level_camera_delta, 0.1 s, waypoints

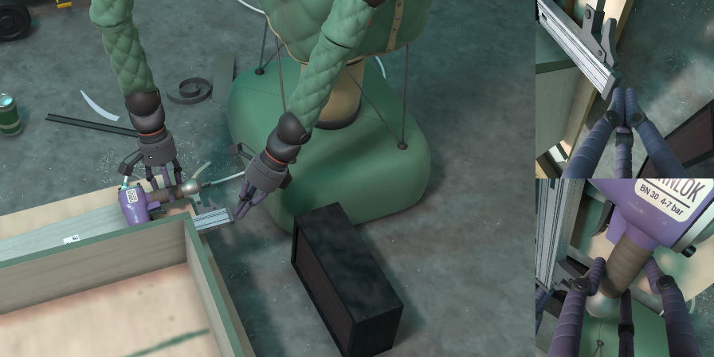R -192 1447 1232, 20 94 -29, -95 26 17, 50. L -26 1446 1172, -49 82 -30, 13 41 90, 2. Camera 1501, 2 75 66, 100 -3 0

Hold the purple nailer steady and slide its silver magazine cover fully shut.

R505498503499500500490 L480501493500500500498
